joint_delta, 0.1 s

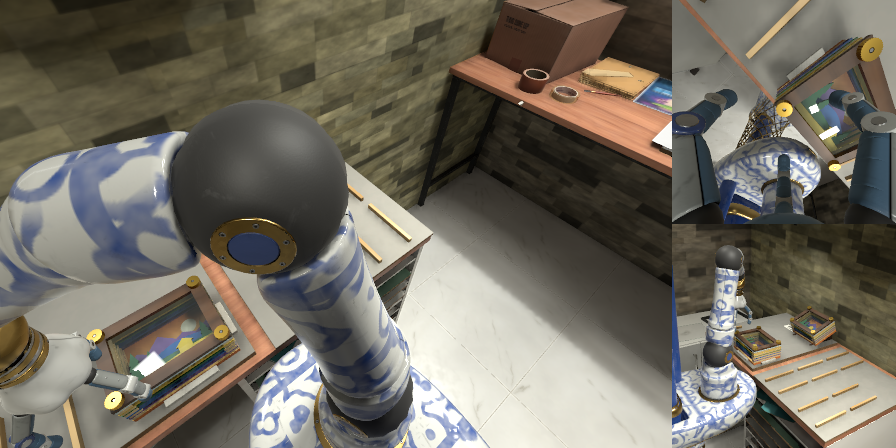R joints -22 9 32 112 -6 60 125, 301 296 150, 0 0 -100, 37 -93 0, 113, tips 0 -66 147, 55 32 147, -56 32 147. Torso joints 543. Base. Camera 0 103 663, 50 -40 -77, -63 -78 0

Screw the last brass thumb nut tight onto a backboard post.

R540503544500491501331484t500505500i490494500m510495500
